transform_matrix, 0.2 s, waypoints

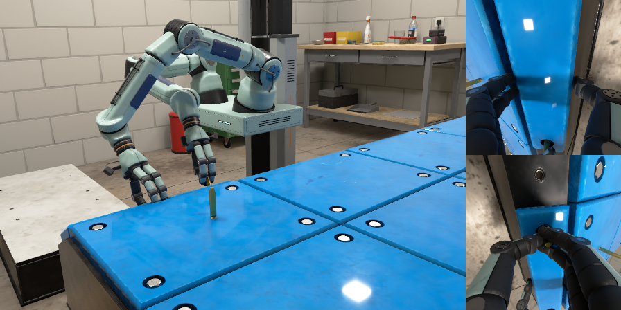R 463 414 41, 11 57 -81, 14 80 58, 0, tips 0 -9 175, 15 -1 174, -15 -1 173. L 665 433 13, -10 62 -78, -1 -78 -62, 103, tips 0 63 177, 15 -64 179, -15 -61 177. Camera 1138 1494 483, -56 -78 -28, -80 59 -3
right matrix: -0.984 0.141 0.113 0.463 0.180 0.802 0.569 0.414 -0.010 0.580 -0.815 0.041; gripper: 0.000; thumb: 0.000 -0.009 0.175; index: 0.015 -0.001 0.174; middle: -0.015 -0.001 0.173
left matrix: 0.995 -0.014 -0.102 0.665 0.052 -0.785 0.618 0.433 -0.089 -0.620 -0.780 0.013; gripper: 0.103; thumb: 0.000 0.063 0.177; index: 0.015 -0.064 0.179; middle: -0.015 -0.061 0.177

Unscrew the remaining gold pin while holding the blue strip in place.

right matrix: -0.973 -0.195 0.120 0.464 -0.092 0.814 0.573 0.418 -0.209 0.547 -0.810 0.043; thumb: 0.000 0.012 0.164; index: 0.015 -0.008 0.169; middle: -0.015 -0.007 0.170
left matrix: 0.995 -0.012 -0.101 0.665 0.054 -0.785 0.617 0.436 -0.087 -0.620 -0.780 0.013; gripper: 0.088; thumb: 0.000 0.052 0.177; index: 0.015 -0.060 0.179; middle: -0.015 -0.055 0.178
